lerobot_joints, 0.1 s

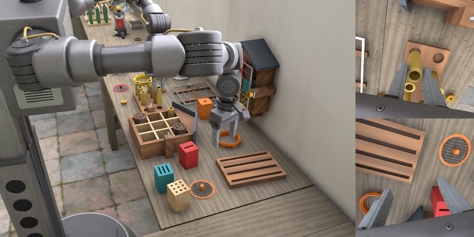R joints 97 20 -116 83 -67 9 34, 582 -197 947, 0 0 -100, -87 -49 0, 74. L joints 98 35 -122 117 -62 -7 85, 446 258 919, 0 0 -100, -99 -11 0, 24. Torso joints 801. Base. Camera 231 -1013 1585, 19 82 -54, 97 -23 0
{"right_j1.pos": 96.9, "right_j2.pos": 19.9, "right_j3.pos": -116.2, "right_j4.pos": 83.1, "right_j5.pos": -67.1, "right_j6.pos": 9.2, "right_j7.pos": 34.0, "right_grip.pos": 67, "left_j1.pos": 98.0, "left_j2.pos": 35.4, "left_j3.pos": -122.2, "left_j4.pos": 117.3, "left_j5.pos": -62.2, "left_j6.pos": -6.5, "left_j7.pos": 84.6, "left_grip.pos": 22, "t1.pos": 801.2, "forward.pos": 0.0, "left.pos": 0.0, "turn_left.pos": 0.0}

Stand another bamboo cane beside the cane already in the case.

{"right_j1.pos": 96.9, "right_j2.pos": 19.9, "right_j3.pos": -116.2, "right_j4.pos": 83.0, "right_j5.pos": -67.1, "right_j6.pos": 9.3, "right_j7.pos": 34.0, "right_grip.pos": 67, "left_j1.pos": 105.1, "left_j2.pos": 34.7, "left_j3.pos": -120.4, "left_j4.pos": 120.7, "left_j5.pos": -65.2, "left_j6.pos": -0.1, "left_j7.pos": 88.8, "left_grip.pos": 0, "t1.pos": 800.9, "forward.pos": 0.0, "left.pos": 0.0, "turn_left.pos": 0.0}
